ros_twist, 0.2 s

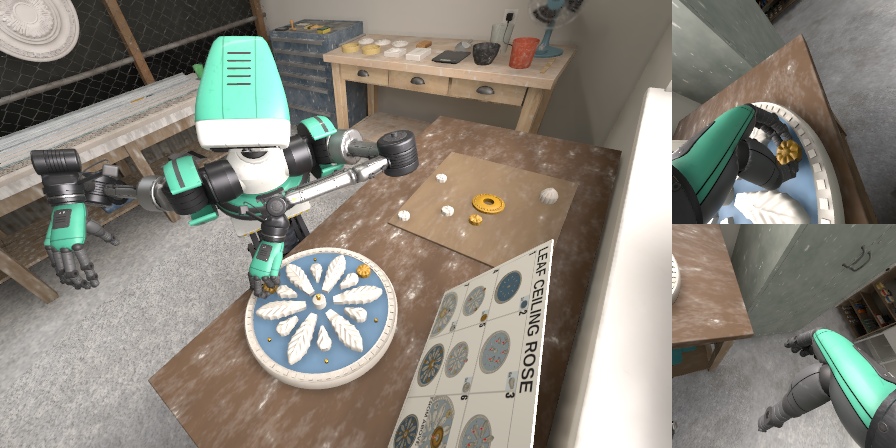R 285 -414 1020, -2 2 -100, 93 -36 -2, 96, tips 15 -12 123, 21 106 124, 4 107 126, -12 107 121, -28 104 102. L 393 -107 840, 0 0 -100, -63 78 0, 28, tips 15 -26 124, 24 -68 125, 6 -69 125, -10 -43 56, -22 -41 51. Base. Camera 930 -107 1486, -68 27 -68, 45 89 -10

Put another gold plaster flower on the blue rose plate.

right_twist: {linear: {x: 0.000, y: 0.000, z: 0.000}, angular: {x: 0.00, y: 0.00, z: 0.00}}
right_gripper: {position: 0.096}
right_thumb: {thumb_x: 0.000, thumb_y: 0.000, thumb_z: 0.000}
right_index: {index_x: 0.000, index_y: 0.000, index_z: 0.000}
right_middle: {middle_x: 0.000, middle_y: 0.000, middle_z: 0.000}
right_ring: {ring_x: 0.000, ring_y: 0.000, ring_z: 0.000}
right_little: {little_x: 0.000, little_y: 0.000, little_z: 0.000}
left_twist: {linear: {x: 0.001, y: -0.001, z: -0.004}, angular: {x: 0.00, y: 0.00, z: 0.00}}
left_gripper: {position: 0.013}
left_thumb: {thumb_x: -0.010, thumb_y: 0.064, thumb_z: 0.027}
left_index: {index_x: -0.001, index_y: -0.033, index_z: 0.010}
left_middle: {middle_x: 0.002, middle_y: -0.027, middle_z: 0.012}
left_ring: {ring_x: 0.000, ring_y: 0.000, ring_z: 0.000}
left_little: {little_x: 0.000, little_y: 0.000, little_z: 0.000}
cmd_vel: {linear: {x: 0.000, y: 0.000}, angular: {z: 0.00}}
